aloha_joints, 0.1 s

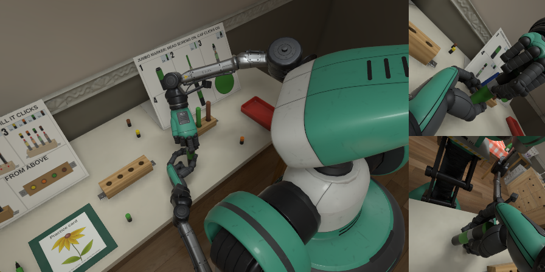R joints 110 8 -115 65 -33 86 70, 456 25 919, 0 -1 -100, -91 41 0, 20, tips 14 27 124, 25 60 126, 7 65 125, -10 43 56, -22 42 51. L joints -10 13 -12 114 90 -22 9, 457 32 868, 26 -96 0, -96 -26 0, 23, tips 17 -28 124, 25 -65 125, 8 -65 124, -10 -43 56, -22 -42 51. Torso joints 229. Base. Camera -38 385 1663, 50 -42 -75, -66 -75 -1
[-0.180, 0.223, -0.212, 1.991, 1.569, -0.379, 0.149, 0.24, 0.017, -0.028, 0.124, 0.025, -0.065, 0.125, 0.008, -0.065, 0.124, -0.010, -0.043, 0.056, -0.022, -0.042, 0.051, 1.915, 0.138, -2.008, 1.138, -0.583, 1.504, 1.215, 0.21, 0.014, 0.027, 0.124, 0.025, 0.060, 0.126, 0.007, 0.065, 0.125, -0.010, 0.043, 0.056, -0.022, 0.042, 0.051, 0.229, 0.000, 0.000, 0.000]

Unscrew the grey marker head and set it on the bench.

[-0.180, 0.223, -0.214, 1.989, 1.570, -0.381, 0.145, 0.08, 0.018, -0.066, 0.106, 0.022, -0.046, 0.118, 0.005, -0.046, 0.116, -0.011, -0.043, 0.056, -0.022, -0.041, 0.051, 1.870, -0.036, -1.979, 0.944, -0.733, 1.795, 0.815, 0.05, 0.014, 0.053, 0.115, 0.022, 0.047, 0.120, 0.006, 0.050, 0.119, -0.011, 0.042, 0.056, -0.021, 0.042, 0.051, 0.229, 0.000, 0.000, 0.000]
